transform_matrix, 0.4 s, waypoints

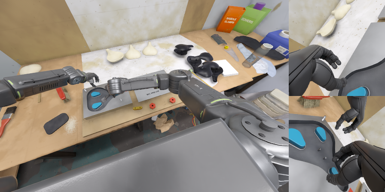R 514 74 103, 4 1 -100, 91 41 4, 29, tips 13 18 105, 20 59 105, 5 59 106, -9 34 55, -18 33 50. L 630 167 114, 0 0 -100, -93 37 0, 31, tips 13 -18 104, 20 -61 105, 5 -61 105, -8 -34 55, -18 -33 50. Camera 121 -20 635, 50 -16 -85, -31 -95 0
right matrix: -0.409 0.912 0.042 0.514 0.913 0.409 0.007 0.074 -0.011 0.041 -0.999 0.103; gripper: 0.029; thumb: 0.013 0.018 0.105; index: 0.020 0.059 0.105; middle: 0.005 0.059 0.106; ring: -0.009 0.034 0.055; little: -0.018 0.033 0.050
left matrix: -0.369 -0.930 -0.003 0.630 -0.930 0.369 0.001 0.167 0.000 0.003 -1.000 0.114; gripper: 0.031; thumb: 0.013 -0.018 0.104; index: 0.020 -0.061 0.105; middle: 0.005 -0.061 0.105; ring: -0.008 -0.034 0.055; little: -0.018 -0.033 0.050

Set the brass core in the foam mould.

right matrix: -0.214 0.977 0.019 0.539 0.977 0.214 -0.006 -0.096 -0.010 0.017 -1.000 0.106; gripper: 0.025; thumb: 0.013 0.020 0.105; index: 0.020 0.057 0.105; middle: 0.005 0.058 0.106; little: -0.018 0.033 0.049
left matrix: -0.280 -0.960 0.001 0.519 -0.960 0.280 0.004 0.056 -0.004 0.000 -1.000 0.108; gripper: 0.030; index: 0.021 -0.061 0.105; middle: 0.005 -0.060 0.105; ring: -0.008 -0.034 0.056; little: -0.017 -0.033 0.049
